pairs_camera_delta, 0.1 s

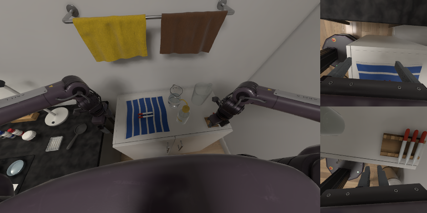R 311 108 634, -1 54 84, 93 -30 20, 18. L -300 90 623, 0 54 84, -11 -84 54, 110. Base. Camera 1045, 0 -54 -84

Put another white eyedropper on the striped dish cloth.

R: position x=+37 y=-14 z=+23 rotation rx=-0.1 ry=+3.9 rz=+5.2 | L: position x=+0 y=+0 z=+0 | base forward=+0 left=+0 turn_left=+0.0
